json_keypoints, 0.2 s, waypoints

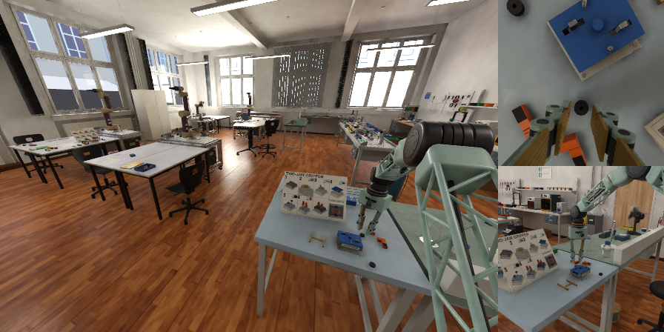R 960 -251 61, 0 0 -100, 74 67 0, 34. Base. Camera 70 231 761, 90 21 -38, 23 -97 0
{"arm": {"points": [960.6, -250.8, 181.0, 940.6, -269.1, 61.1, 980.2, -233.0, 60.9]}, "base": [0.0, 0.0, 0.000]}

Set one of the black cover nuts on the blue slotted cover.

{"arm": {"points": [961.1, -250.8, 156.8, 941.1, -268.4, 36.7, 981.1, -232.7, 36.8]}, "base": [-0.3, 0.1, 0.000]}
